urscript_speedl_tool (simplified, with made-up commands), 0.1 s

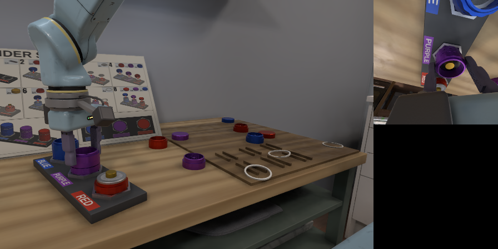R -197 153 406, 0 100 0, 37 0 93, 51. Base. Camera 206, 1 21 98, 100 -2 0

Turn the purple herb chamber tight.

speedl(in_tool([0.028, 0.006, 0.000, 0.00, 0.00, 1.12]), a=5)
rq_move(107)
set_base([0.000, 0.000, 0.00])
